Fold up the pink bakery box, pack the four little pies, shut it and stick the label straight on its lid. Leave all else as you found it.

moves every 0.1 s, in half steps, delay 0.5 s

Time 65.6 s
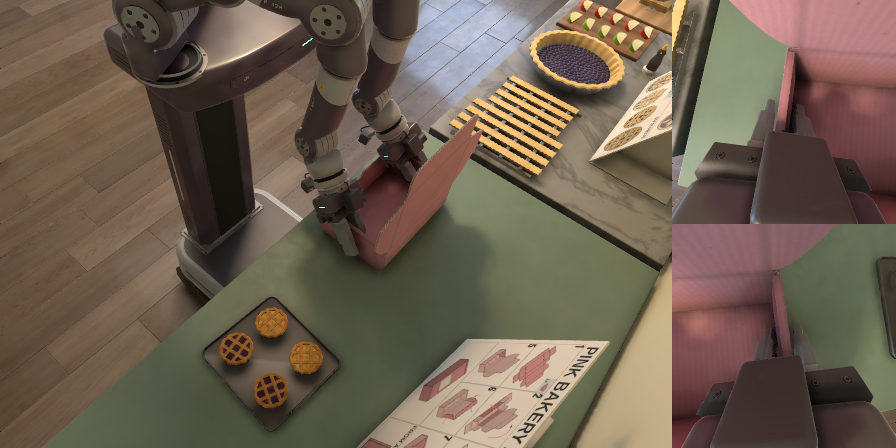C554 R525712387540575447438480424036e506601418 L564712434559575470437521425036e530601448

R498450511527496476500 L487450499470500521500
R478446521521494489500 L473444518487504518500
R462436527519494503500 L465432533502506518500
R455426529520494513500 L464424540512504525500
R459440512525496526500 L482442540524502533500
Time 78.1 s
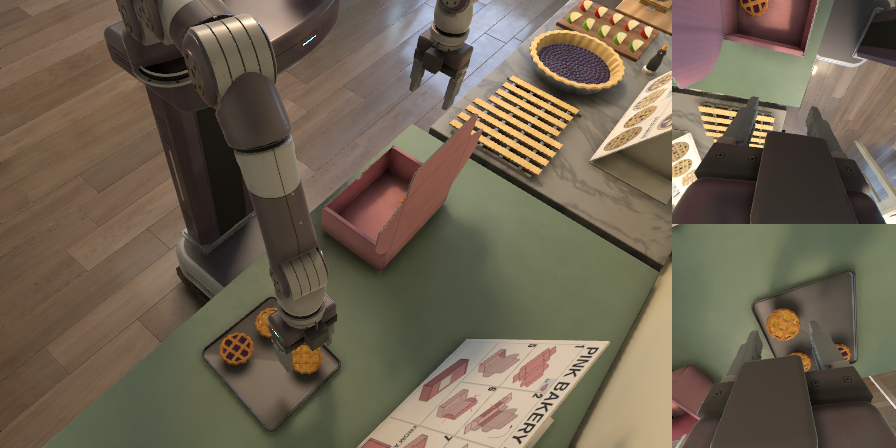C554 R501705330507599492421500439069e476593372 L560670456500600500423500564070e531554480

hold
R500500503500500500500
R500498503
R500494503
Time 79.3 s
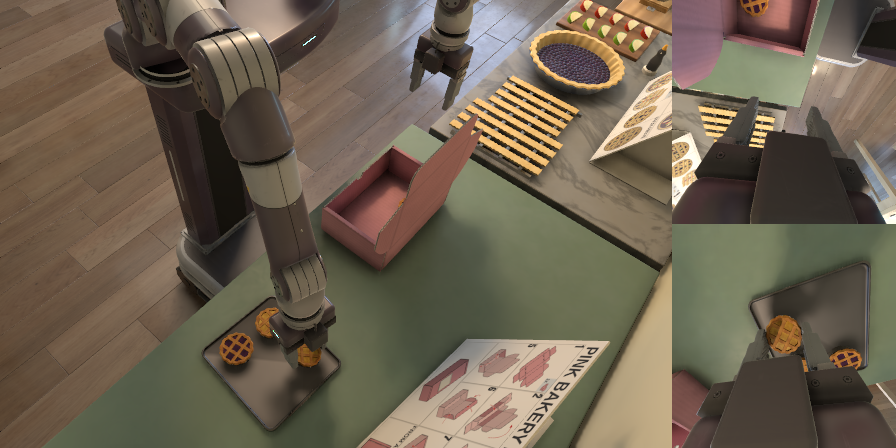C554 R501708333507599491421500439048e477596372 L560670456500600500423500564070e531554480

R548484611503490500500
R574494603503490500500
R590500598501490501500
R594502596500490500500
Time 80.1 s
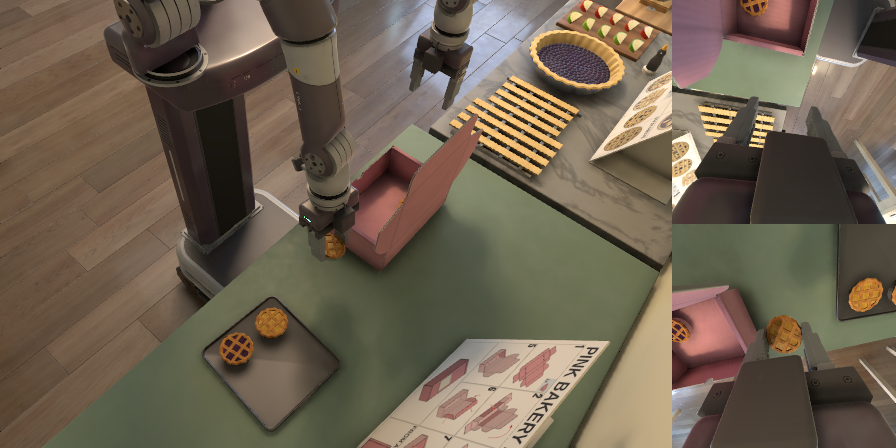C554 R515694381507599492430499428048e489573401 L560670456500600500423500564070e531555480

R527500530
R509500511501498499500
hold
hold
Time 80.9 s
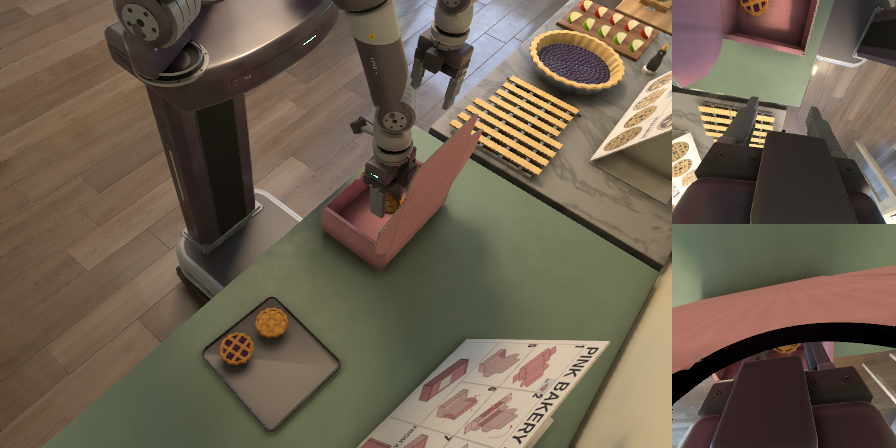C554 R538694403508599493437500423048e500577417 L560670456500600500423500564070e531554480

R512564487
R513582485
R508574488
R503552494
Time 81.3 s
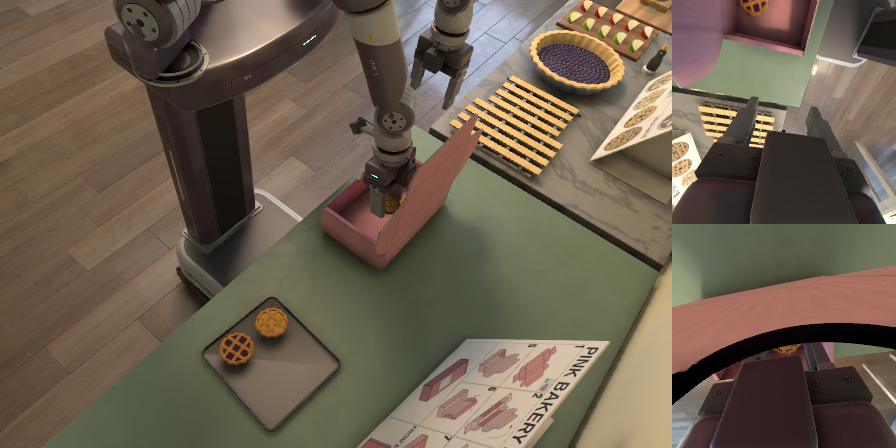C554 R538696402508599493437500423048e501578417 L560670457500600500423500564070e531554480

R500530500
R499516501499500499521
hold
R496504502
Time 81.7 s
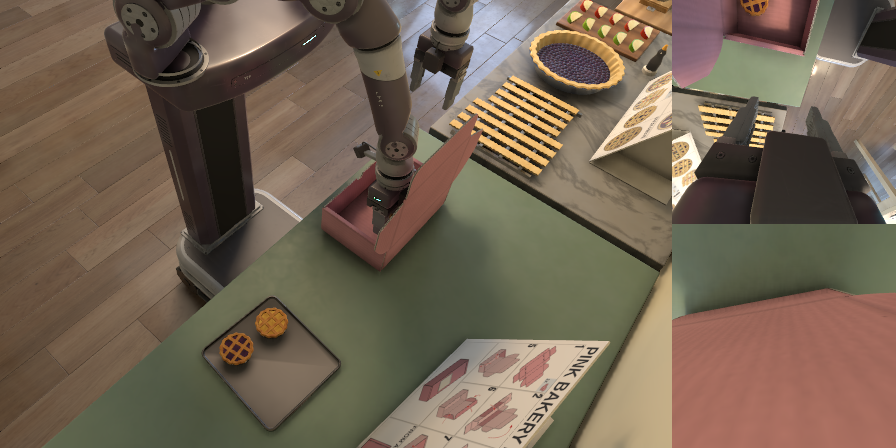C554 R541711399508599493437500423048e506592414 L560670456500600500423500564070e531554480

hold
R497494500
R496474502
R490452505501502499500
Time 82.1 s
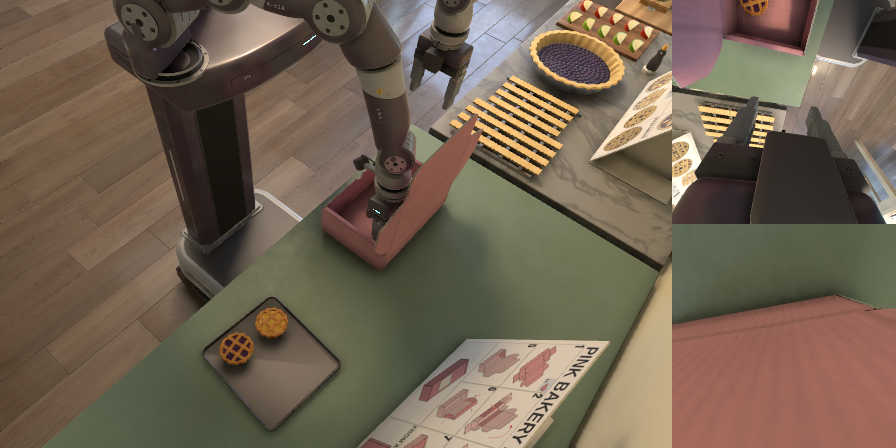C554 R541715399508599493437500423069e507596413 L560670456500600500423500564070e531554480

R478422510503510500500
R461402510501518501500
R439402496503524503500
R419414473503528503500
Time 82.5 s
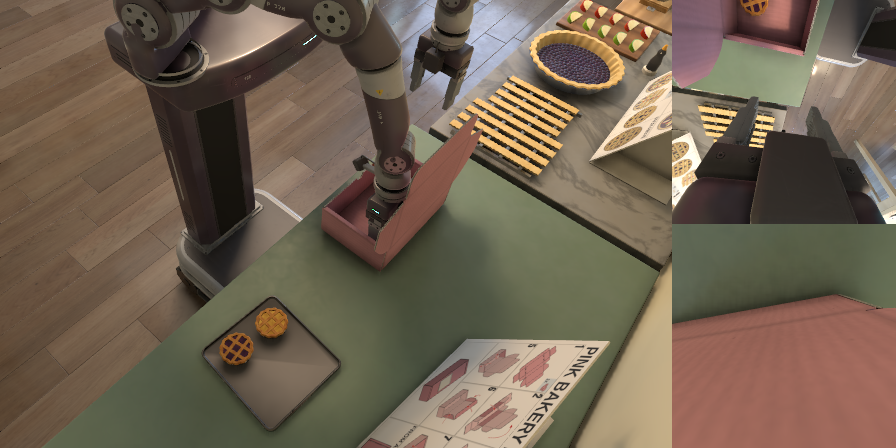C554 R541714399509599493437500423069e507595414 L560670456500600500423500564070e531554480

R406444449504530504500
R399476433504530504500
R401500421504530504500e459486433 Le499500501
R407514415503530503500
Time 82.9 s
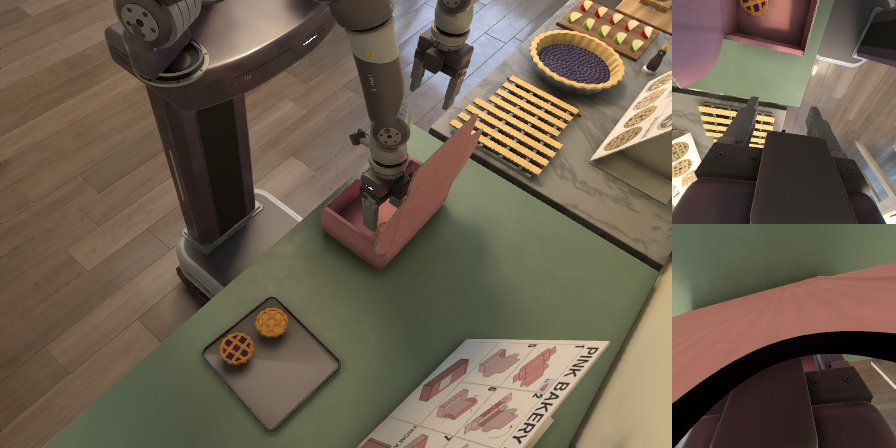C554 R536698401508599493430501429069e502582415 L560670456500600500423500564070e531554480

R414522411503530503500
R420524403503532503500
R423520400503532503500
R424516399502530504500
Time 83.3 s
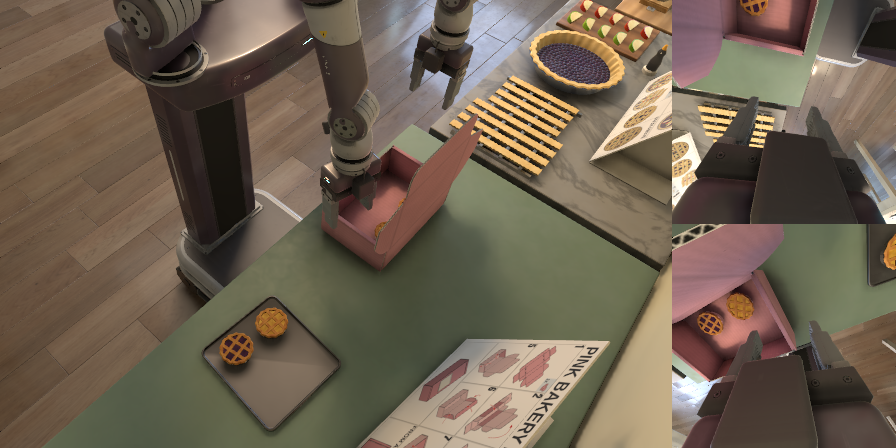C554 R514689387506600495415502448069e487568405 L560670456500600500423500564070e531555480

R423516397502530504500
R423518397500530503500
R426528400501530501500
R431536407501528501500
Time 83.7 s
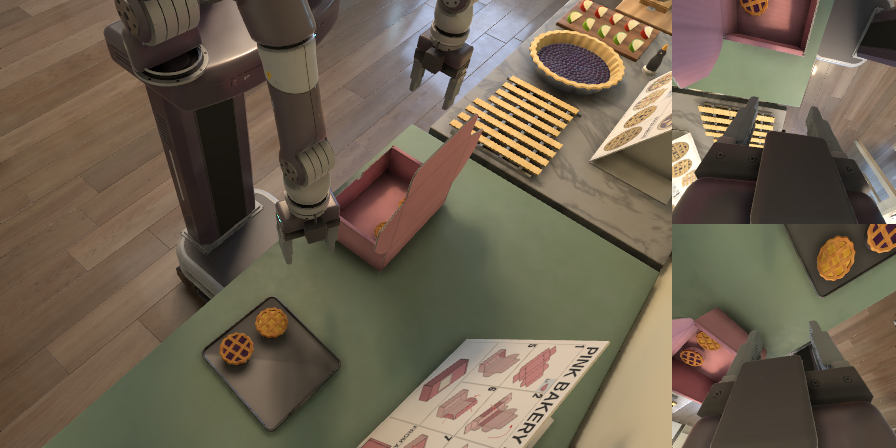C554 R499693370504600497406503465069e480571392 L560670456500600500423500564070e531555480

R444532428500522503500
R461522451500516503500
R479512475
R491504492499504501500
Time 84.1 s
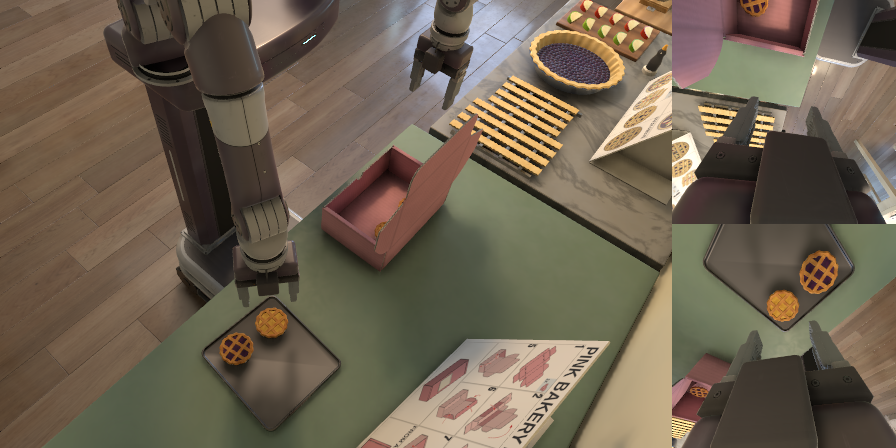C554 R481698346502600499401502489069e466579375 L560670456500600500423500564070e531555480

hold
hold
R497516503
R495534506
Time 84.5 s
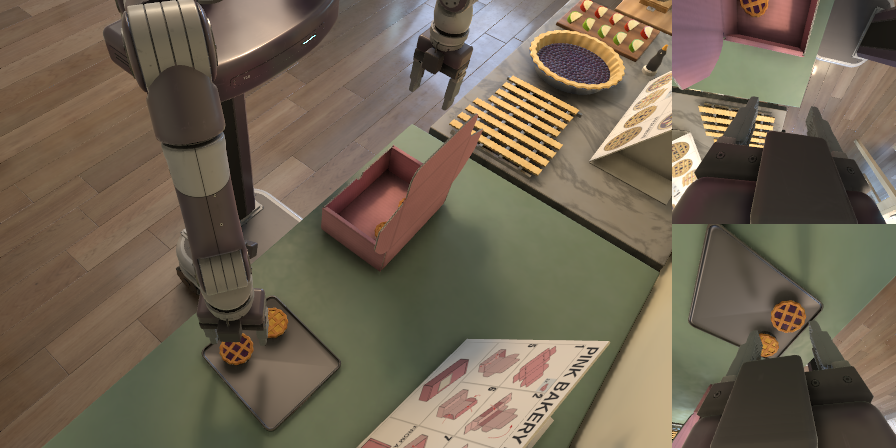C554 R472703334501600501400501502069e460587368 L560670456500600500423500564070e531555480

R495544506
R497542503
R500530503
R500514503499500499477
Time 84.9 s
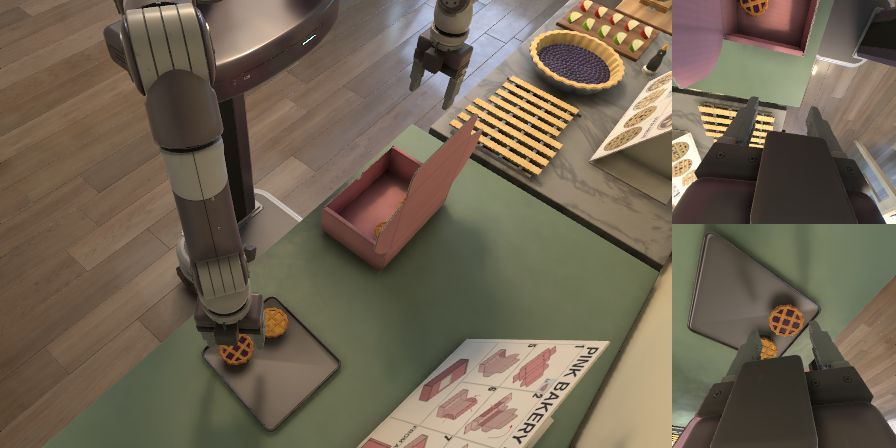C554 R472704334501600500400501502069e460587368 L560670456500600500423500564070e531555480

R500502503
hold
hold
R499496501
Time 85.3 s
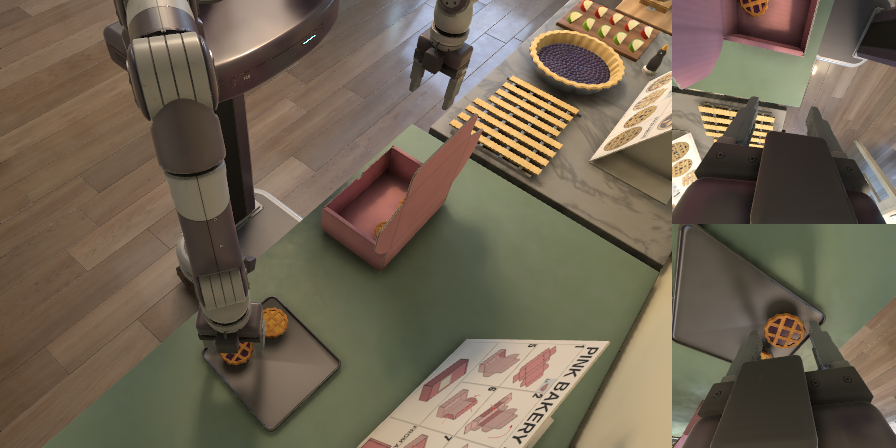C554 R471714334500600500400500502069e461595365 L560670456500600500423500564070e531555480

R500476506500498500500
R508452512500496500500
R527438538500490500500
R547436567500482500500
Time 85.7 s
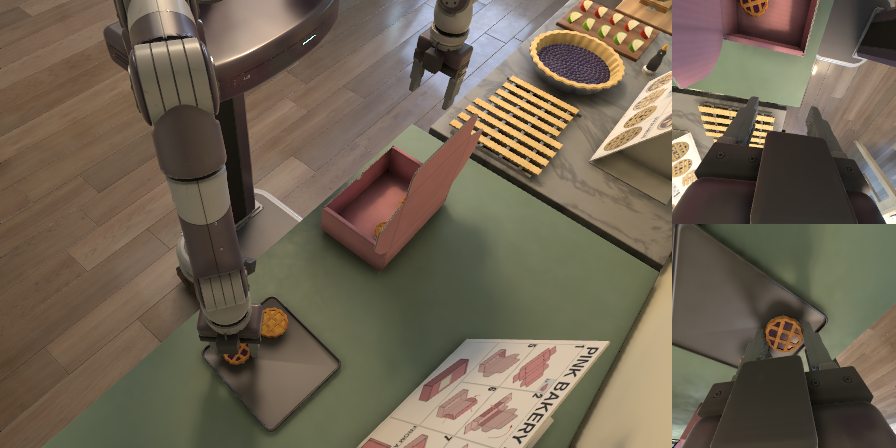C554 R471714334501600500400501502049e461595365 L560670456500600500423500564070e531555480

R562446589500476500500
R573462601501472501500
R577474608501470501500
R579478610500470500500
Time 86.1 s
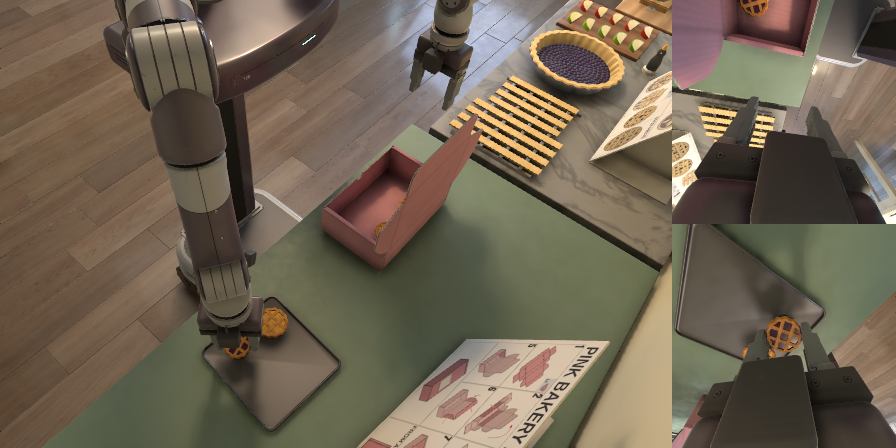C554 R474706338501600500400501499047e462588369 L560670456500600501423500564070e531555480

R577478608501470499500
R576480610501470499500
R579482610501470499500
R580486608503470500500
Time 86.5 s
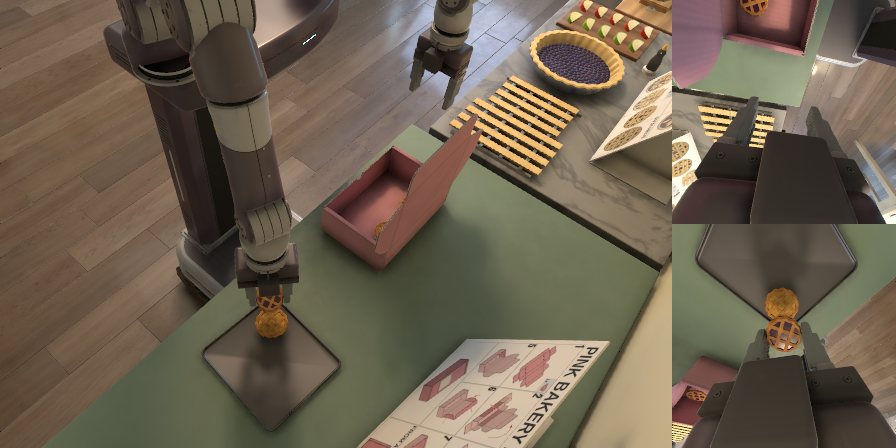C554 R489698358500600499402500479047e473577381 L560670456500600500423500564070e531555480

R580492608503470500500
R581498607501470499500
R583502605501470499500
R586502608501470499500
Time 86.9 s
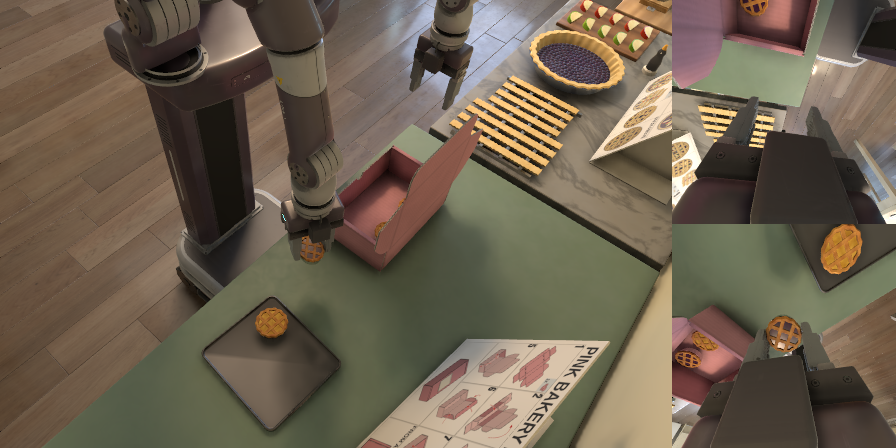C554 R504694378500600499408500461047e483573393 L560670456500600500423500564070e531555480

R584502606501472499500
R581502601501472499500
R565502583503476500500
R545502560503484500500
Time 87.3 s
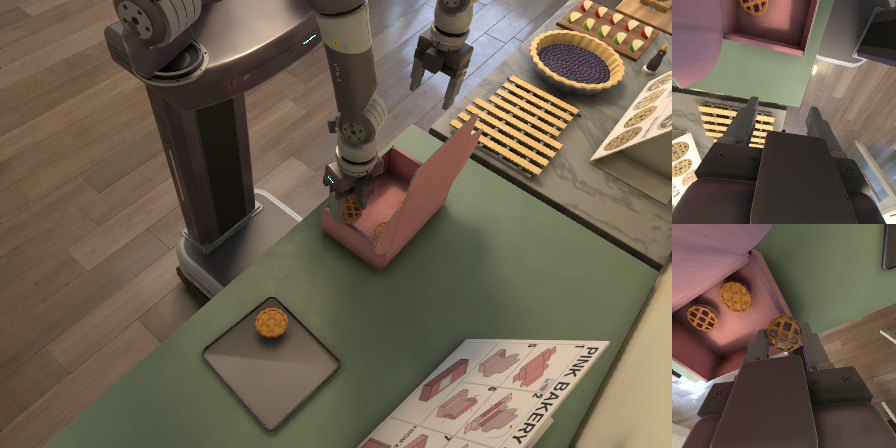C554 R523693402500600499420499439047e496573414 L560670456500600500423500564070e531555480

R523500531501492499500
hold
hold
R499500499501500499500
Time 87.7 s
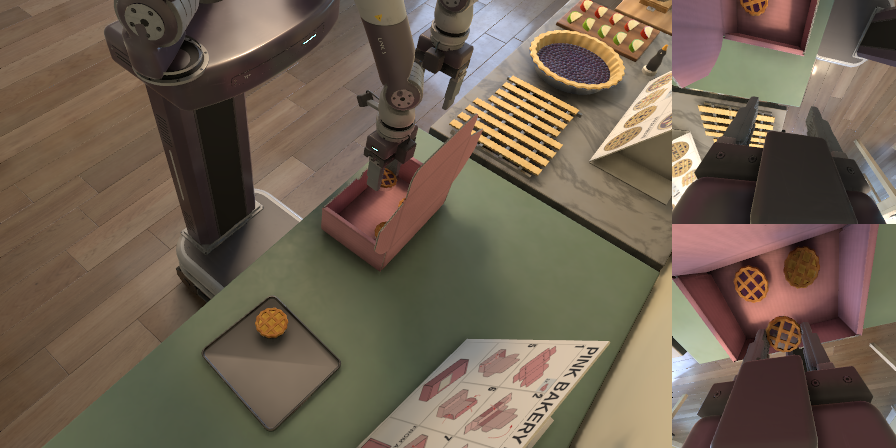C554 R540694423500600499434499425047e503578428 L560670457500600500423500564070e531555480

hold
R497498500
R497500500
R497516500
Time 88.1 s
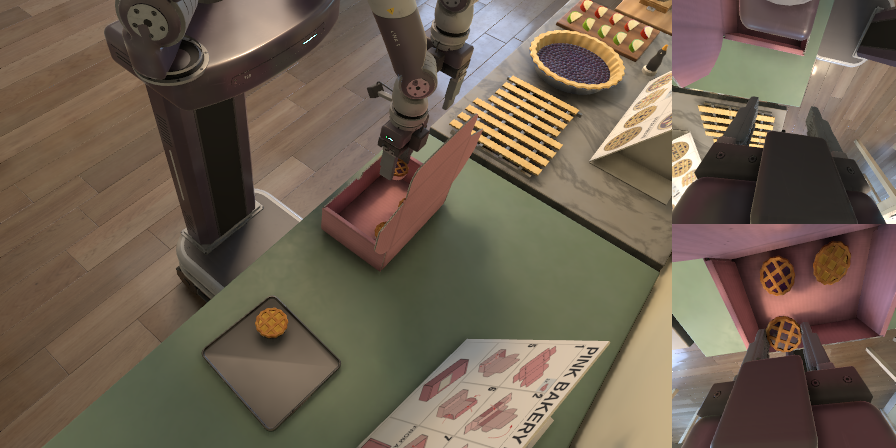C554 R543694427500600499437500423047e504579431 L560670456500600500423500564070e531555480

R499538499
R499566499
R499584499
R499574499
R497552500
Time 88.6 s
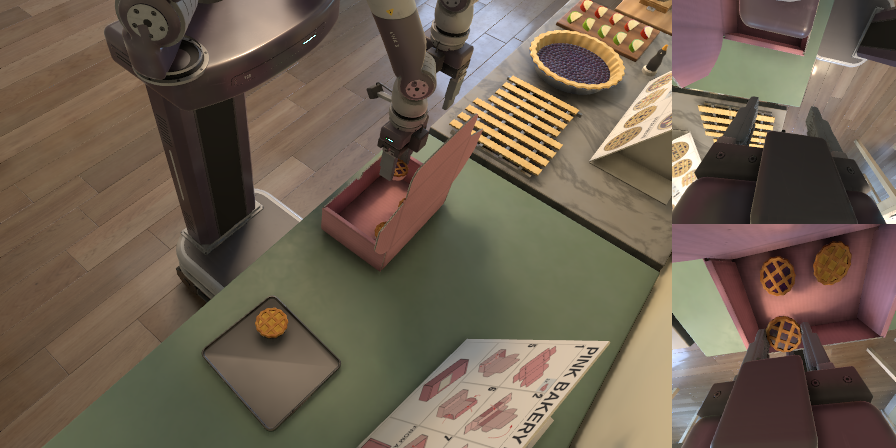C554 R543695427501600500437500423047e505580430 L560670457500600500423500564070e531555480

R497532500
R496518499500500500522
hold
R497504500
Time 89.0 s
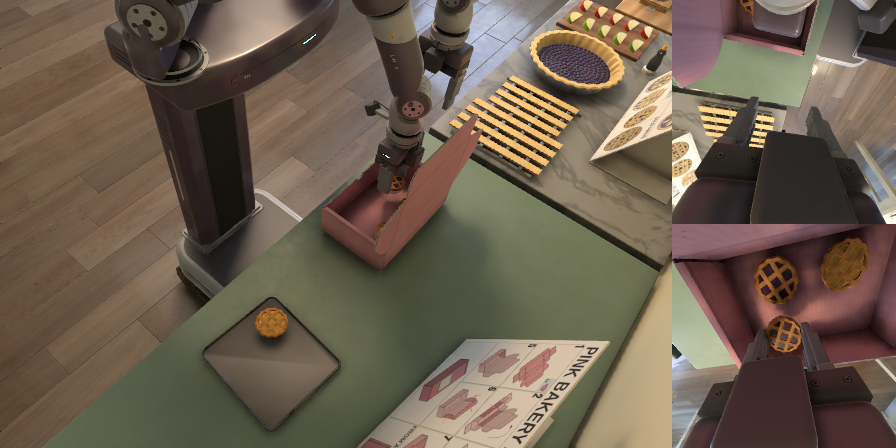C554 R543709427500600500437500423047e510593430 L560670456500600500423500564070e531555480

hold
R497494500
R494472497
R491444492501502499500
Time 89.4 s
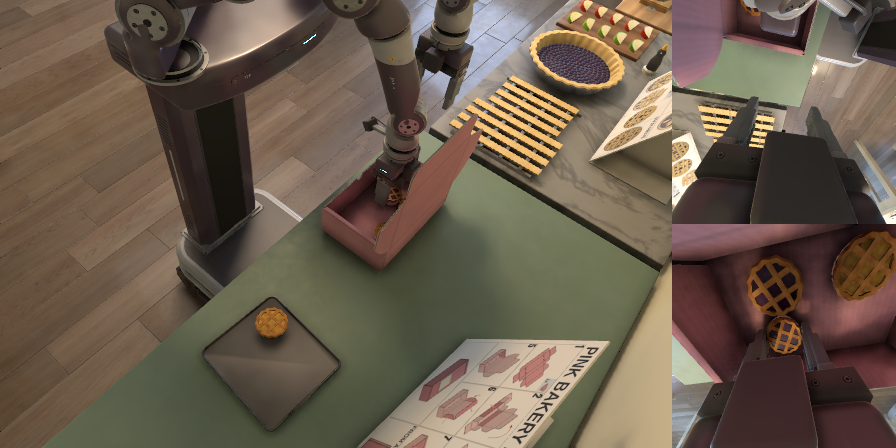C554 R543716426500600500437500423062e511597430 L560670457500600500423500564070e531555480

R479416475501504499500
R461402457500506500500
R443420435499508501500
R428448416499510501500
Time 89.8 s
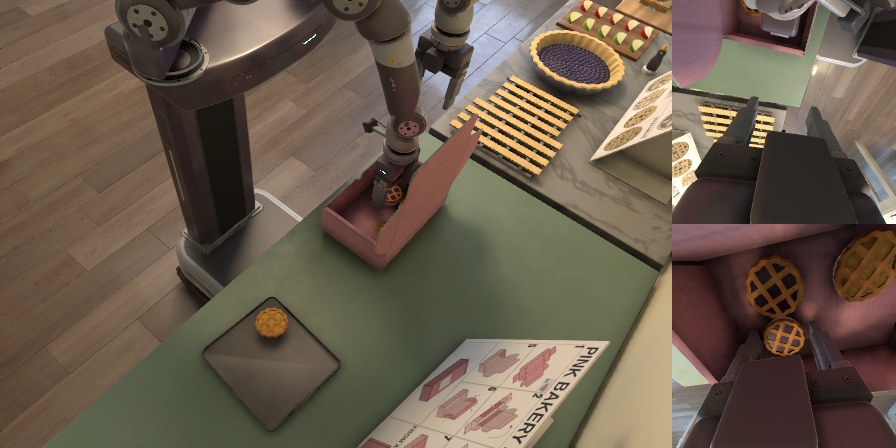C554 R543715426500600500437500423069e510595430 L560670456500600500423500564070e531555480

R419476402501510501500
R414490395501510501500
R410498394499510501500
R410500394499510501500
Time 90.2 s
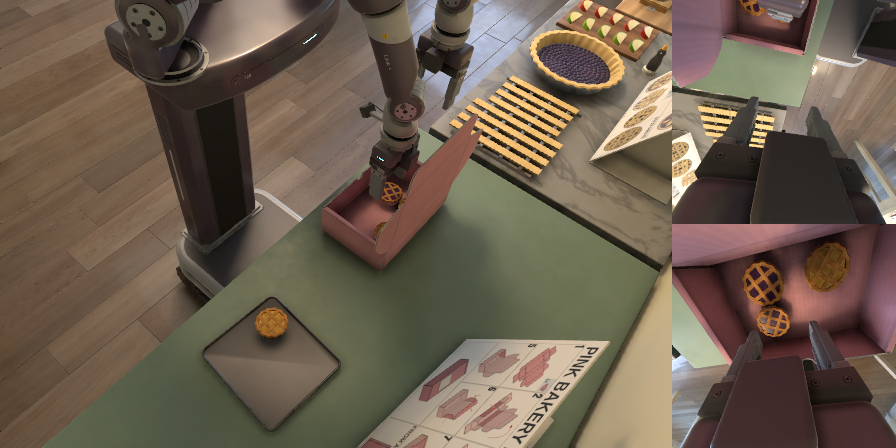C554 R538698420501600500434501425069e502578424 L560670457500600500423500564070e531555480

R414504392499510501500
R418510388499510501500
R424516385499510501500
R427520385499510501500
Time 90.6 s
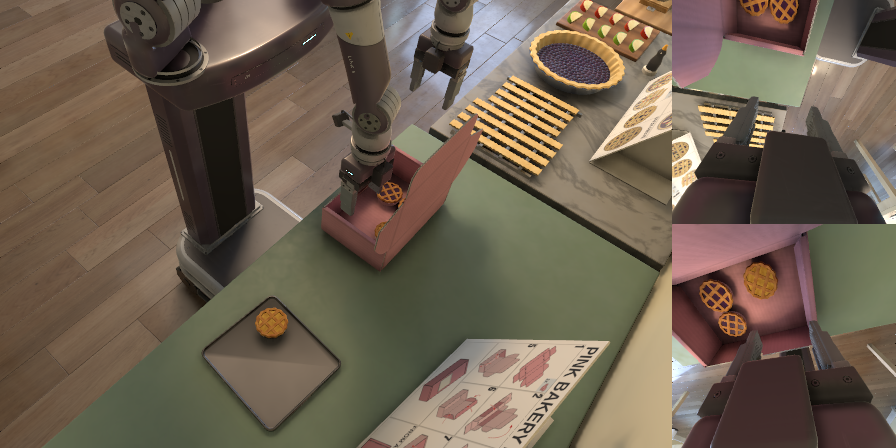C554 R521693399501600501429502430069e492572408 L560670456500600500423500564070e531555480

R427526385497512500500
R430530390496510502500
R444528413497508503500
R459524438499506501500
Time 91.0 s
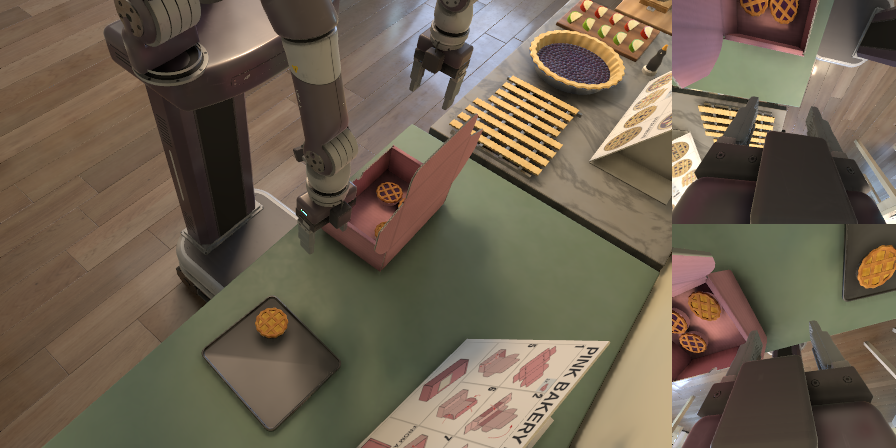C554 R503695376501600501424502435069e482574392 L560670456500600500423500564070e531555480

R477514468
hold
R500498500
hold
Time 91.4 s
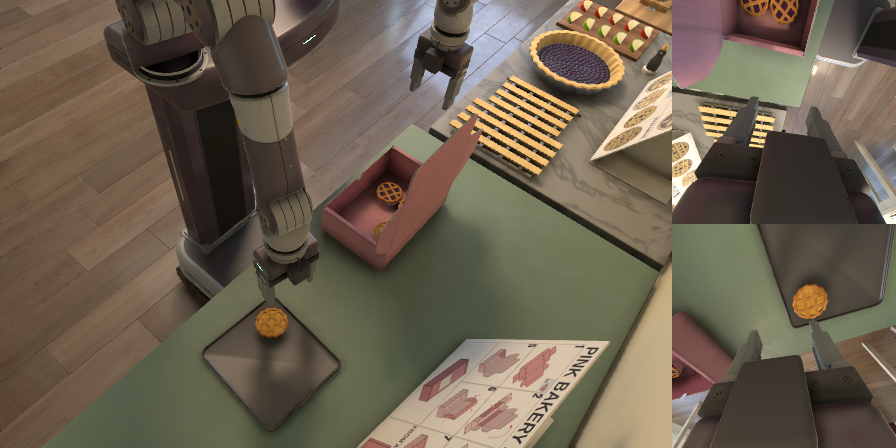C554 R490700355501600501420501440069e473580380 L560670456500600500423500564070e531555480

R499502501
R499520504
R502538507
R503546506
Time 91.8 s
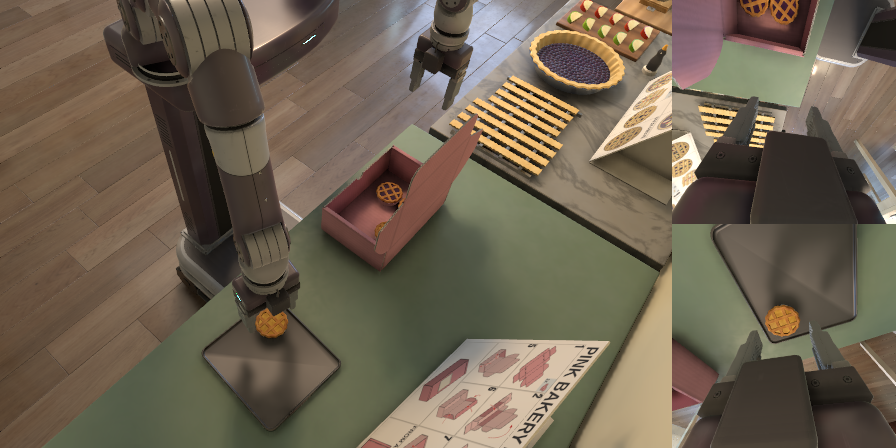C554 R485703346501600501418501442069e469584375 L560670456500600500423500564070e531555480

R500542503
R499528501
R499514501499500499477
hold
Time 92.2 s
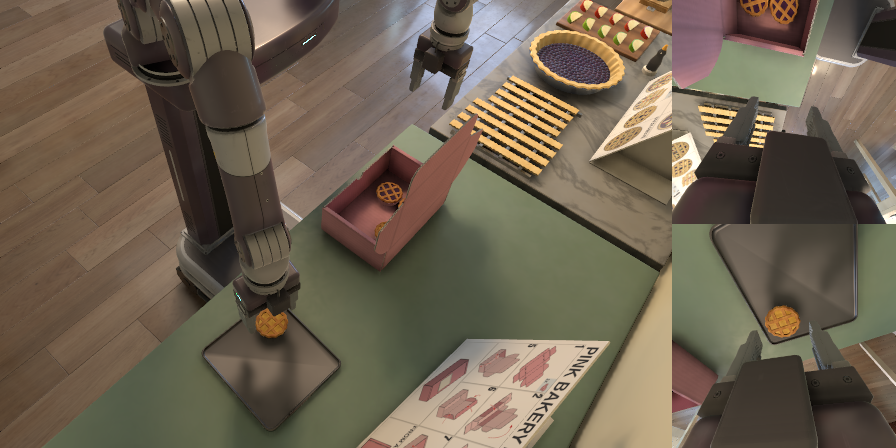C554 R485705346501600500418501442069e470586374 L560670456500600500423500564070e531555480

hold
hold
R500494503
R503474506
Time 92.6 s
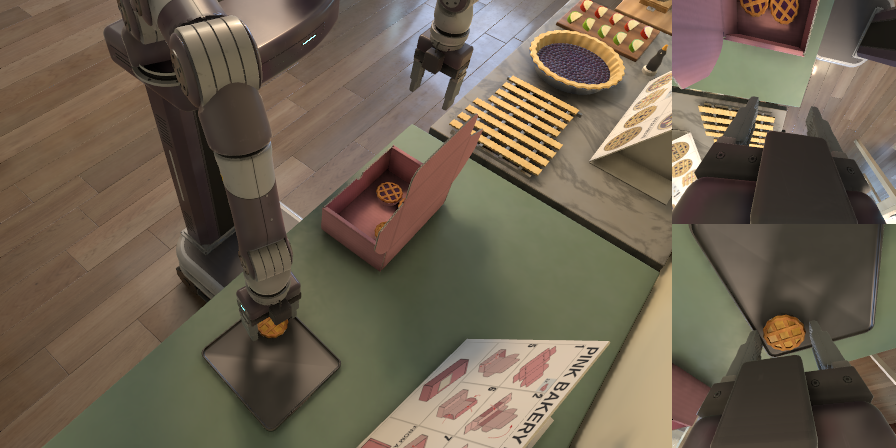C554 R485714347501600500418501442069e472594372 L560670456500600500423500564070e531555480

R506452514
R523438543500496500500
R543434574500490500500
R558444599500488500500
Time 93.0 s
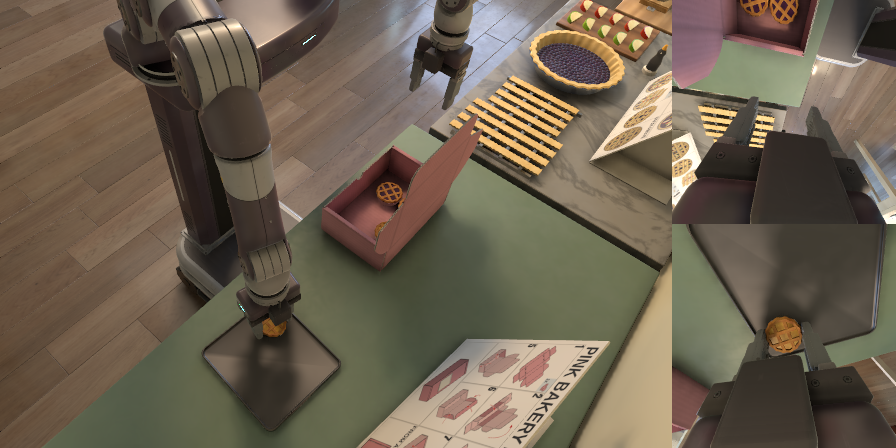C554 R485714347501600500418501442048e471593372 L560670456500600500423500564070e531555480

R565458610501486501500
R568466616501486501500
R571470616501486501500
R573478613501486499500
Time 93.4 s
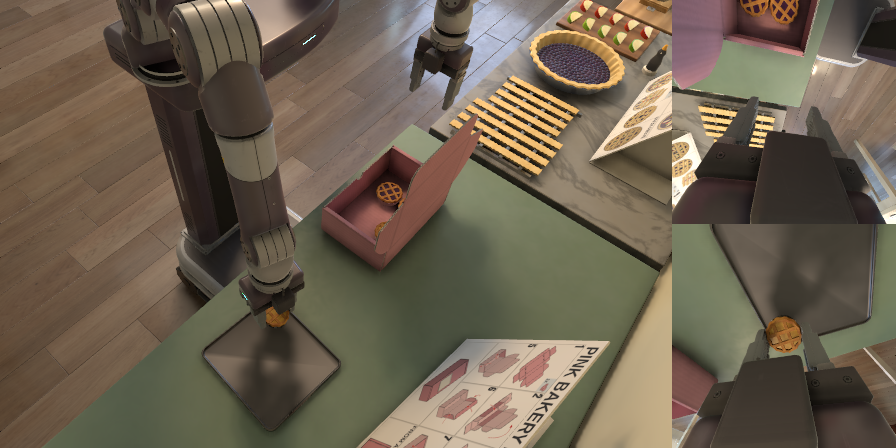C554 R489704353501600500420501441047e474582380 L560670456500600501423500564070e531555480

R577488611501486499500
R583496611501486499500
R581502607503488500500
R569504587503490500500
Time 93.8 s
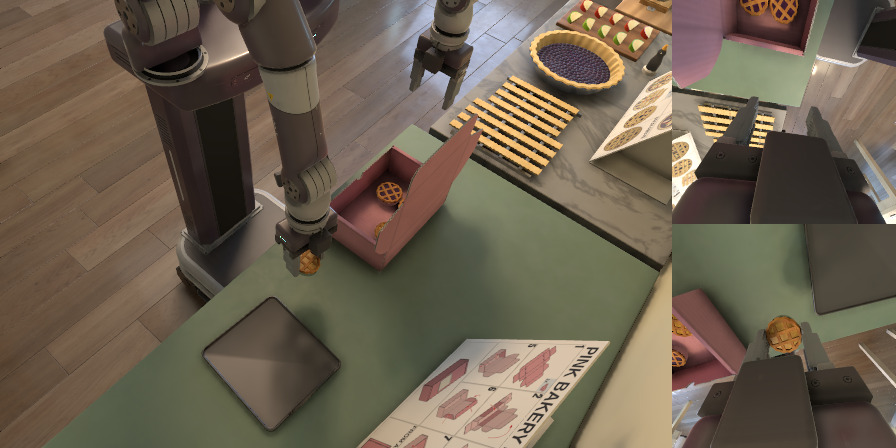C554 R501696373500600499425500434047e482575392 L560670456500600500423500564070e531555480

R547502562501492499500
R524500533
R508500512
hold
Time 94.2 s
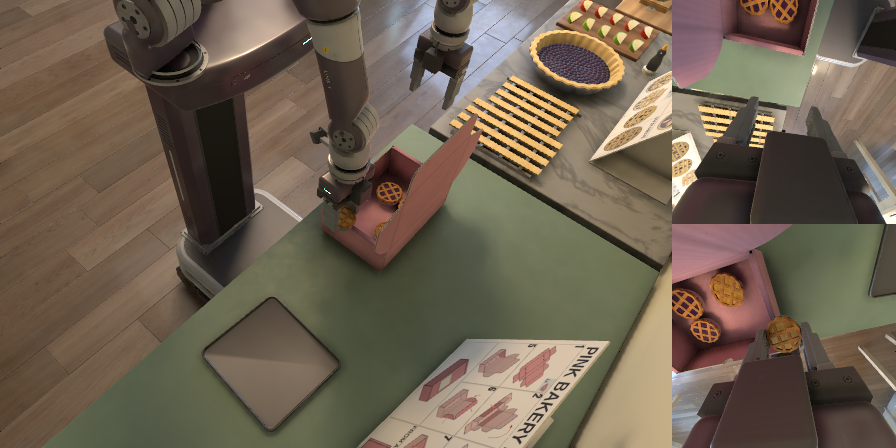C554 R520694399500600499433499426047e495574413 L560670456500600500423500564070e531555480

hold
hold
hold
R496536499
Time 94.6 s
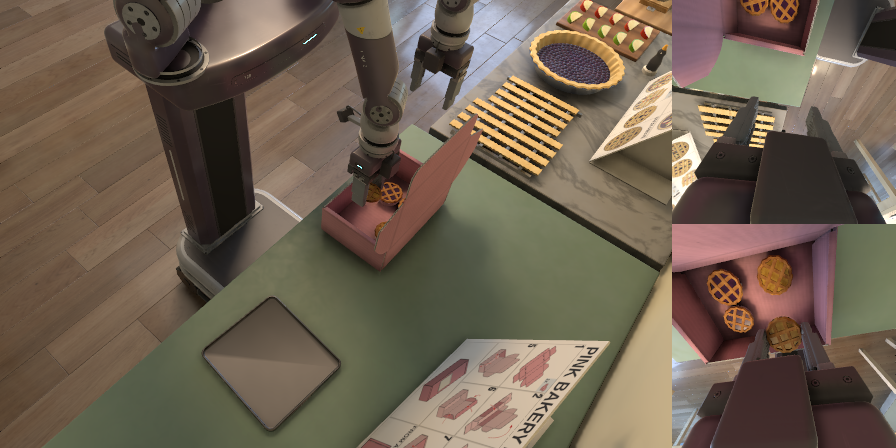C554 R529694410500600499436499423047e498575419 L560670457500600500423500564070e531555480

R494576497
R496594499
R497588500
R496558502
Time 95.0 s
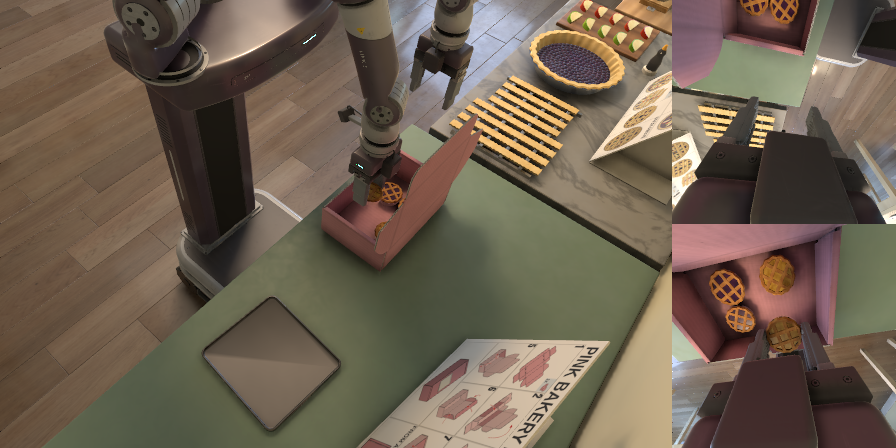C554 R529694410501600500436500423047e498575419 L560670456500600500423500564070e531555480

R496528502500500500522
hold
R497504500
hold
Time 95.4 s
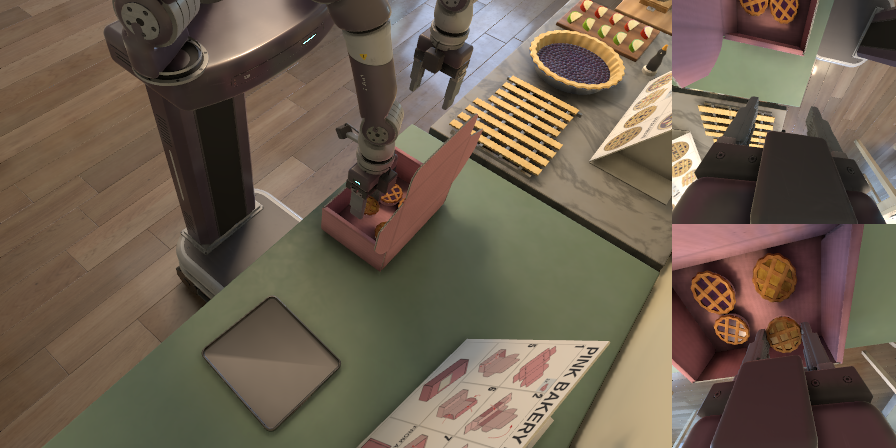C554 R529707409500600500436500423047e503586417 L560670456500600500423500564070e531555480

R497494500500498497500
R497470500500496497500
R496442499500490500500 L501500499
R492412490500470500500 L520506493499496499500
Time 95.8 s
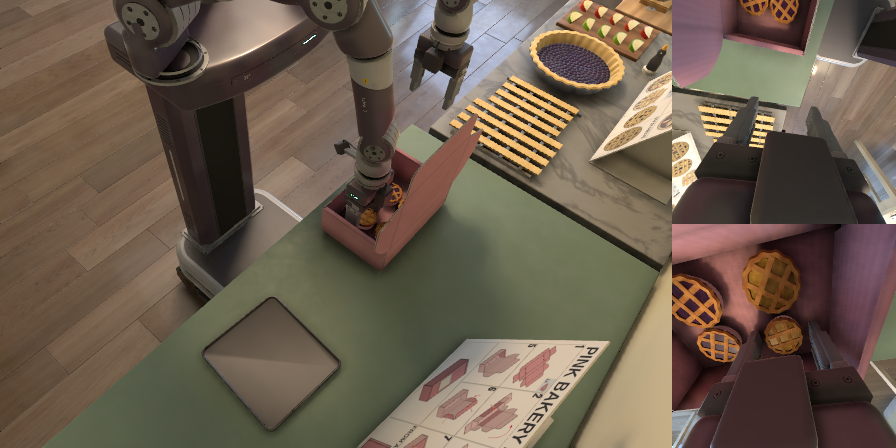C554 R529716410500600500436500423069e506593417 L560670456500600500423500564070e531555480

R485394478500448500500 L546514485499490499475
R465404449500432503500 L578526471500484500500
R447428419500422503500 L599534457500482500500
R434450397501418501500 L595530446494492503500
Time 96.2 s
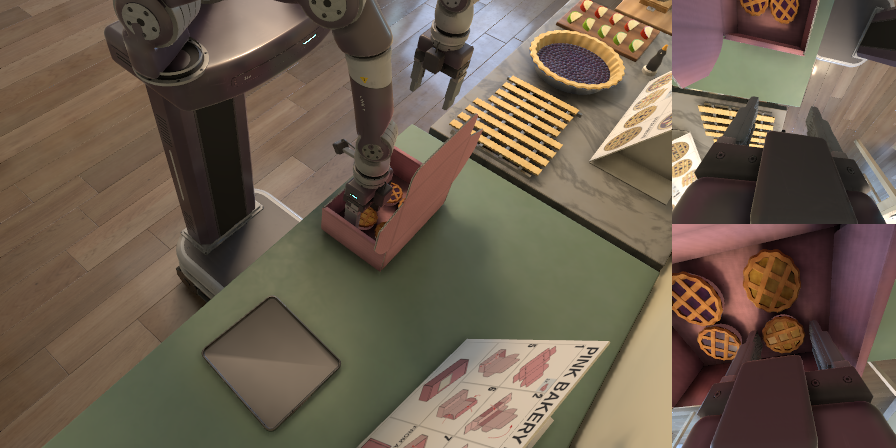C554 R529714409501600500437501422069e505591417 L560670456500600500423500564070e531555480

R432458387500416500500 L578520444488504508490
R452460386499416501500 L549506450483516509500
R486462387500416500476 L522496461483522509500
R524466400503420494500 L506494478487516505500
